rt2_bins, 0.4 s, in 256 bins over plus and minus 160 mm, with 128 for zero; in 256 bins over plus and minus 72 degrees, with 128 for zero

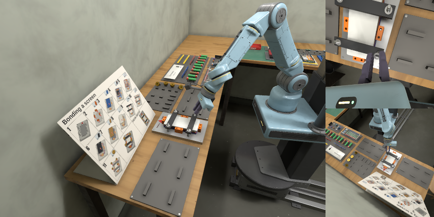R 563 286 78, 45 11 -88, 24 -97 0, 14. Base. Camera 582 1012 619, 15 -79 -60, -99 -17 -3

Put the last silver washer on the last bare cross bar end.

0 131 128 122 128 128 128 223 128 128 128
